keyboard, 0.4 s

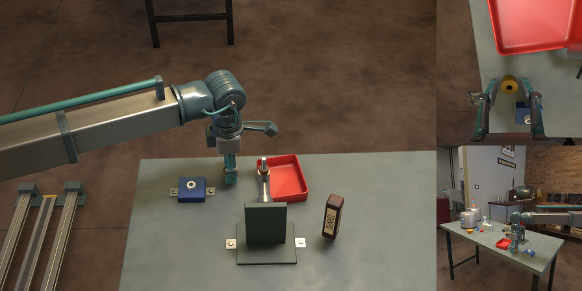R -31 895 780, 0 100 0, 5 0 -100, 46. Base. Camera 919, -5 72 69, 100 7 0

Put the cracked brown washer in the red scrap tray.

> d7 r84 s10
